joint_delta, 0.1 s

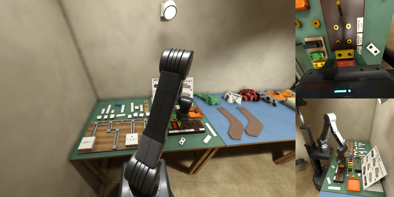R joints 33 41 97 0 42 56, 402 -298 59, 0 0 -100, -100 -2 0, 57. Torso joints 469. Base. Camera -83 -8 704, 79 -6 -61, -7 -100 0

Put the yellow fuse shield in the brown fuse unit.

R500507501500492500494 B500500500
